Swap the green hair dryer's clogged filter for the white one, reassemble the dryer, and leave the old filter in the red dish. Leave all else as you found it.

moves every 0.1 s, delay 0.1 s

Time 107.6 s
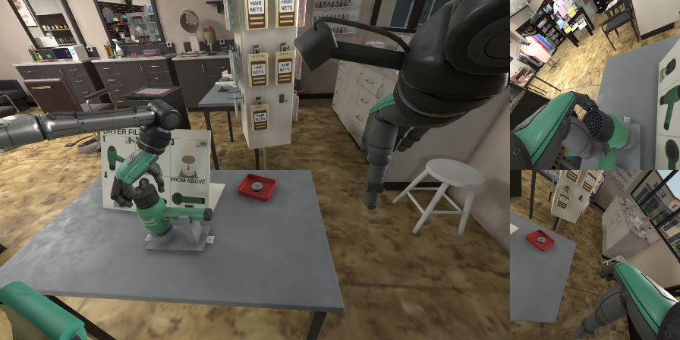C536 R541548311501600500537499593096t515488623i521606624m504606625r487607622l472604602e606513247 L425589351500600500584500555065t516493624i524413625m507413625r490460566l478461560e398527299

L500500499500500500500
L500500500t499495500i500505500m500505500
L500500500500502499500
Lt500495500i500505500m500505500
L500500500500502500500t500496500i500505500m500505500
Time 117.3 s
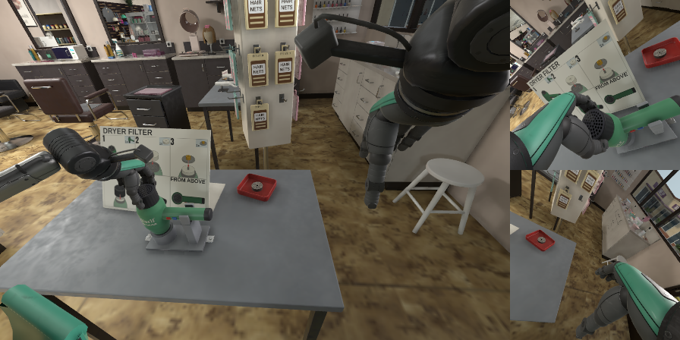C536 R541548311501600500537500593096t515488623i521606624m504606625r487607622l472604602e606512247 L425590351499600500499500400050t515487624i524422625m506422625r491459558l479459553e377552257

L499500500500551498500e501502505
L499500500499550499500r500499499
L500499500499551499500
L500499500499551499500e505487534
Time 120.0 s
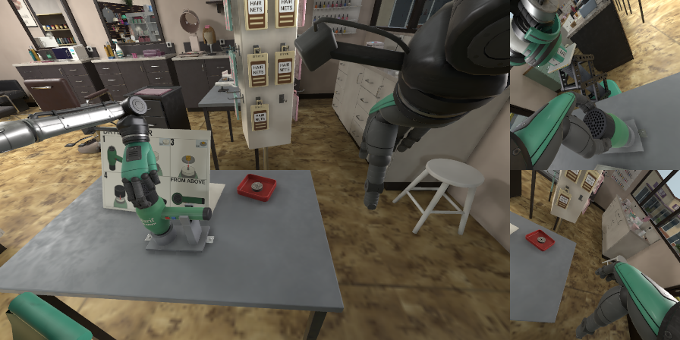C536 R541548311501600500537500593096t515488623i521606624m504606625r487607622l472604602e606512247 L425590351500600500477500597052t522489625i522420625m505422625r490457556l478458551e398531299

Lt500501500i500498500m500498500
Lt499505500i500495500m500495500r500501501l500501501
Lt497508499i501490500m501489499r500501502
Lt495509500i501489500m501485499r500501505l501502505
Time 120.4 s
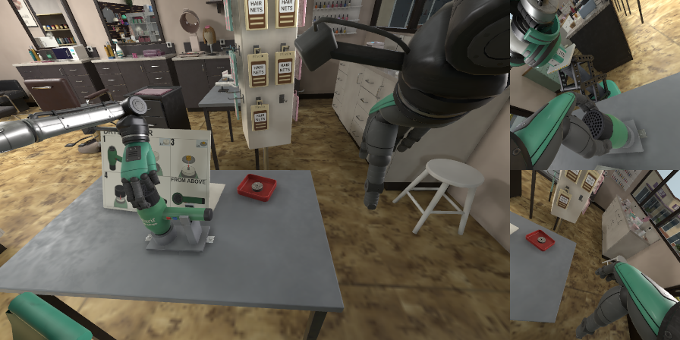C536 R541548311501600500538500593096t515488623i521606624m504606625r487607622l472604602e606512247 L425590351500600500477500597058t521491625i523417625m505418626r490457556l478459551e398531299

Lt496505500i501493500m501491500r500501504l501501504
Lt497502500i500498500m501497500r500501507l501502504
Ll500500504
Lm500501500r500501505
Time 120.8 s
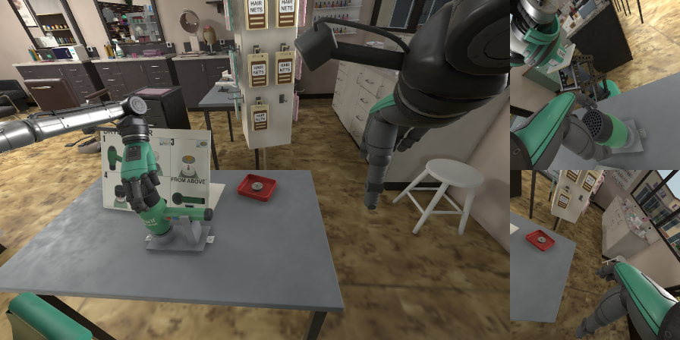C536 R541548311501600500538500593096t515488623i521606624m504606625r487607622l472604602e606512247 L425590351500600500477500597077t516499624i524407625m506406625r490459563l479461556e398531299

Lt499500500m500501500r500500502l500500503
L500499500
hold
hold
L501499500
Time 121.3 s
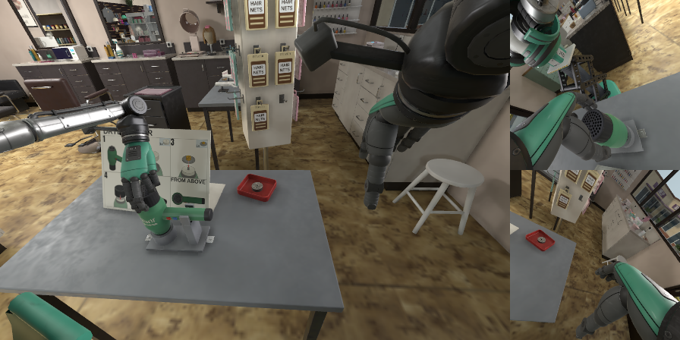C536 R541548311501600500537500593096t515488623i521606624m504606625r487607622l472604602e606512247 L425590351500600500477500597077t515499624i523407625m506407625r490460566l479461560e398531299

L500497500500499500500
L500490500500495500500
L500482499500489500500
L502472496500482500500
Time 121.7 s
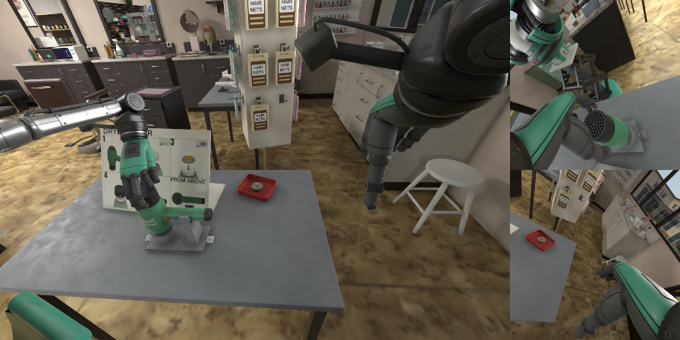C536 R541548311501600500537500593096t515488623i521606624m504606625r487607622l472604602e606512247 L425586351500600500470500595077t515499624i523407625m506407625r490460566l479461560e397531298

L504464492499477500500
L510463482499475500500
L516466472500475500500
L518468467500476500500
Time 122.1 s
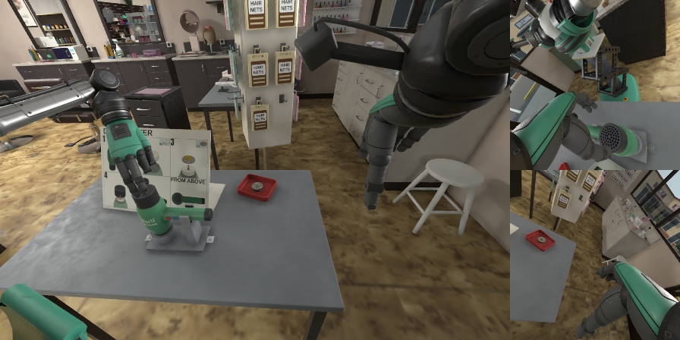C536 R541548311501600500537500593096t515488623i521606624m504606625r487607622l472604602e606512247 L428573346500600500442500581077t515499624i523408625m506407625r490460566l479461560e392531293

L517470468499478500500
L515475473499482499500
L513480478499485499500
L509486484499489500500
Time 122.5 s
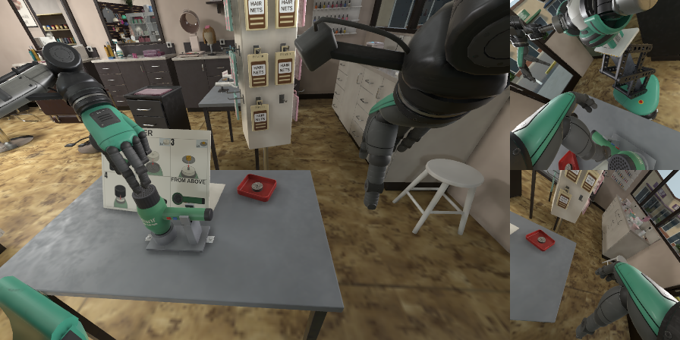C536 R541548311501600500537500593096t515488623i521606624m504606625r487607622l472604602e606512247 L435561333500600501420500561077t515499624i523408625m506407625r490460566l479461560e384537281

L505491490499493500500
L502495495
L501498499500499499500
hold
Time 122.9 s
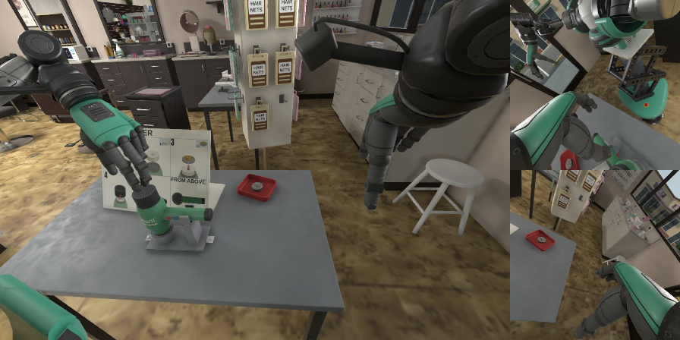C536 R541548311501600500538500593096t515488623i521606624m504606625r487607622l472604602e606512247 L437557329500600500415500553077t515499624i523408625m506407625r490460566l479461560e382539278

L500500500500500500500
hold
hold
hold
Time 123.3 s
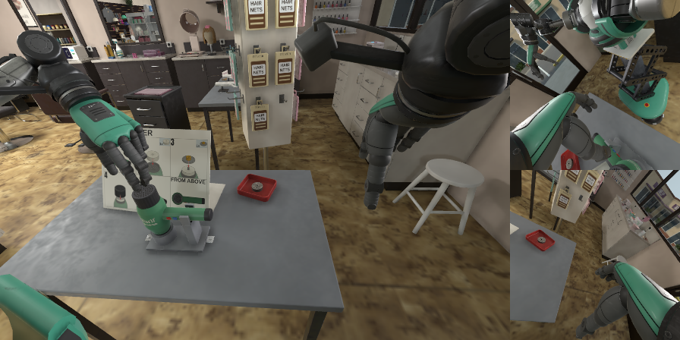C536 R541548311501600500537500593096t515488623i521606624m504606625r487607622l472604602e606512247 L437558329500600500415500553077t515499624i523408625m506407625r490460566l479461560e382539278

hold
hold
hold
hold
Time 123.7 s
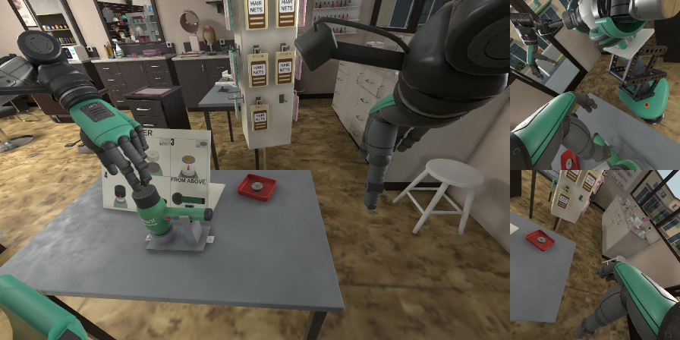C536 R541548311501600500537500593096t515488623i521606624m504606625r487607622l472604602e606512247 L437558329500600500415500553077t515499624i523408625m506407625r490460566l479461560e382539278

done
